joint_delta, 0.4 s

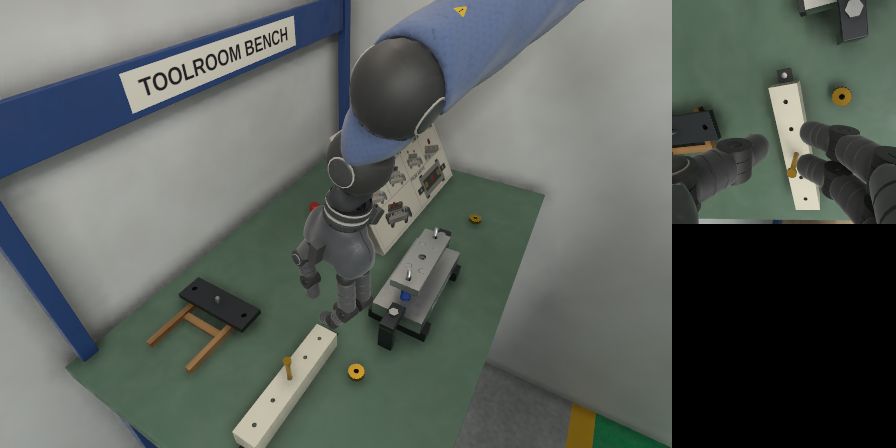R joints 126 24 -118 118 -61 12 8, 703 -35 170, 19 6 -98, -98 12 -19, 24, tips 0 -24 176, 15 22 178, -15 22 178. Torso joints 634. Base. Camera 419 265 655, 50 -59 -63, -77 -64 -1

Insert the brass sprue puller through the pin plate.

R457400504374475630475499t500501500i500500500m500500499 T499 B500500499
